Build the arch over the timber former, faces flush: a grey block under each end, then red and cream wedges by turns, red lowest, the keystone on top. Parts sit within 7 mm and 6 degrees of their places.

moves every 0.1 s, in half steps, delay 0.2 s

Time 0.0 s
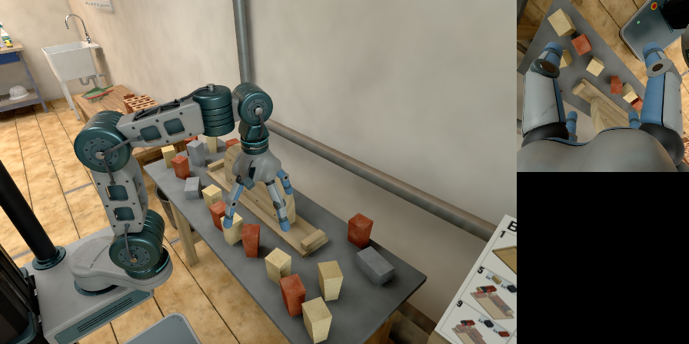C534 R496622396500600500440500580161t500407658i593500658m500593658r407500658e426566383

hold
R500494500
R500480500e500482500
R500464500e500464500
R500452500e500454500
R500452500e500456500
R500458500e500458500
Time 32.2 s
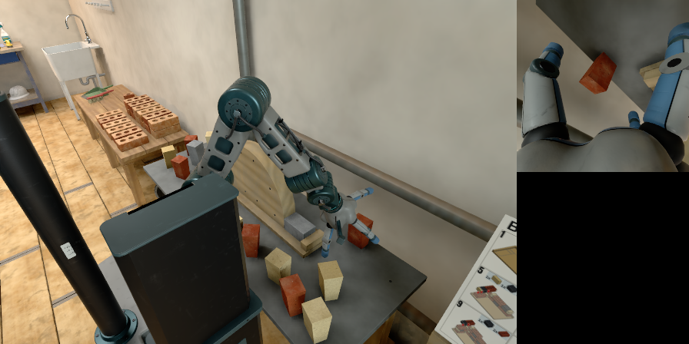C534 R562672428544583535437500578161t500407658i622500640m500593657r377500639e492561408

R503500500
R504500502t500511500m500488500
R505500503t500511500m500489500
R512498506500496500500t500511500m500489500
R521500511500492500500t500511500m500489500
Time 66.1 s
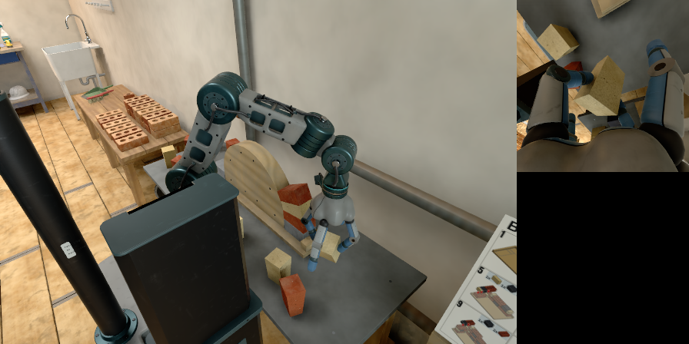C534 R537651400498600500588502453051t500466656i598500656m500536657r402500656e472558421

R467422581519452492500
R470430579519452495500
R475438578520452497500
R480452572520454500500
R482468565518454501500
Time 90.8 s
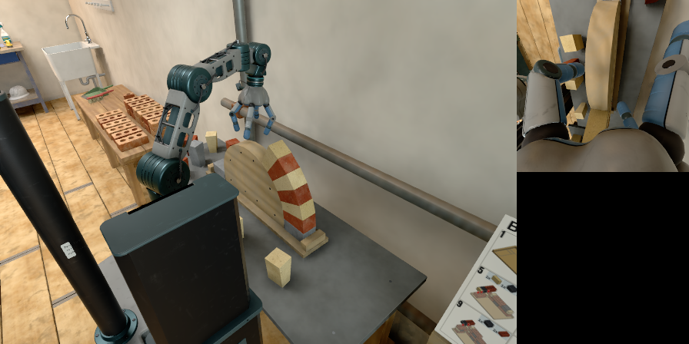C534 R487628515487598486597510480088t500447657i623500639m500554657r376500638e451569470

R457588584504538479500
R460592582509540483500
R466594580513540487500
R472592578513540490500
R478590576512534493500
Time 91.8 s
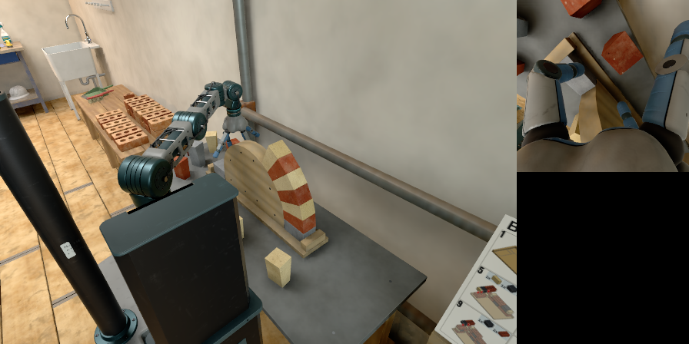C534 R469670554500600499570499428088t500447657i624500638m500554657r376500638e437612494

hold
hold
hold
R508508507
R513514510
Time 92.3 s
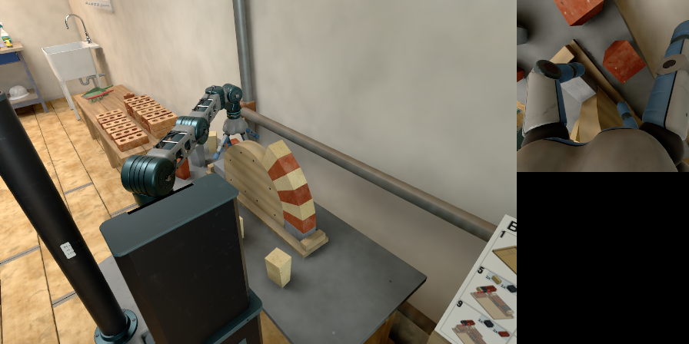C534 R469672556500600500570500428088t500447657i624500638m500554657r376500638e438616495

R515518513502498499500
R514516512
R513518513
R515518513
R515518513
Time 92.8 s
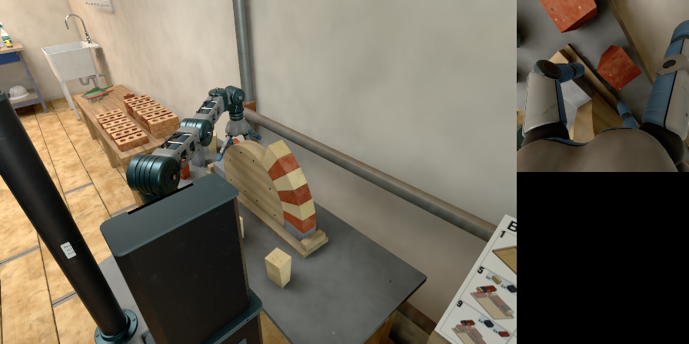C534 R472675559500600500570500429088t500447657i624500638m500554657r376500638e442619496

R513518513
R513516513
R514514512
R513510510e528506491
R508508507
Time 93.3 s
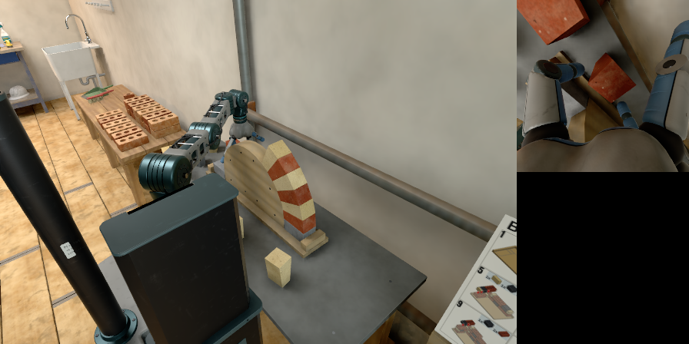C534 R475680562501600500570500429088t500447657i624500638m500554657r376500638e449624497

R500506503
R501508504
Re511490494
R501500502e503490498
Re502492499
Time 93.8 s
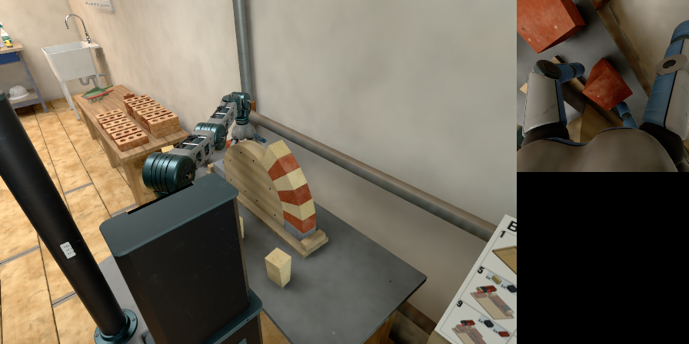C534 R477683564500600500570500429088t500447657i624500638m500554657r376500638e454624496

hold
R502500499
Rt500512500m500488500
hold
Rt500512500m500488500
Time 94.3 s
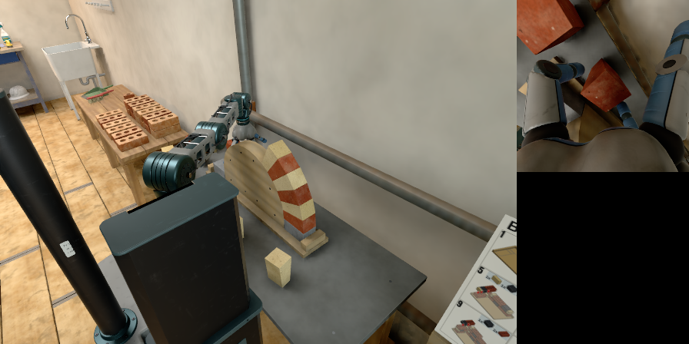C534 R477683564500600501570500429088t500447657i624500638m500553657r376500638e454623496

Rt500512500m500488500
Rt500508500m500492500
Rt500508498i499500501m500488497r501500501
Rt500517493i496500503m500474489r504500504
Rt500527486i493500506m500459477r507500506
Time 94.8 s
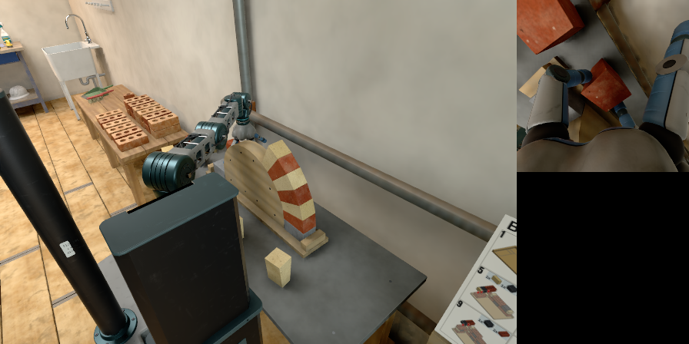C534 R477683564500600501570500429055t500463658i624500638m500537658r376500638e454623496

R500494500t500529485i493500506m500457475r507500506
R499486498500498500500t500530485i493500505m500455474r507500506
R490470497502496499500t500529486i493500505r507500505e471468502
R475452491501494494500i493500505m500455473r507500505
R457426480498486491500i493500505r506500504
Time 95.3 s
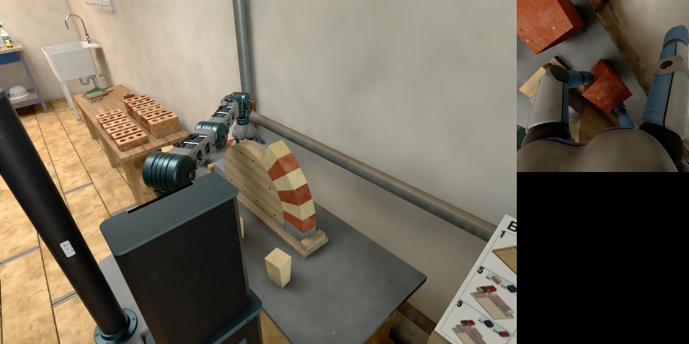C534 R477682564500600500571500430051t500466656i615500646m500536657r384500645e452621496

R446404466496478488500i493500505r507500505
R453388453497472490500i493500504r507500504
R467378442498466494500
R495376438498462501500r501500500
R522378437498460507500i496500502r503500501
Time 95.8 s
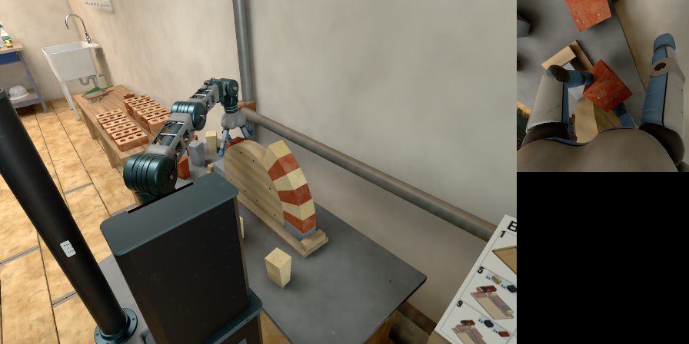C534 R467661556506600500582495443051t500466656i605500652m500536657r395500652e434593489

R541384435496458511500i495500502r504500502
R551390432495458514500r506500503
R558398424497458515500i496500502r505500503
R560404418497458512500
R557412410500458510500
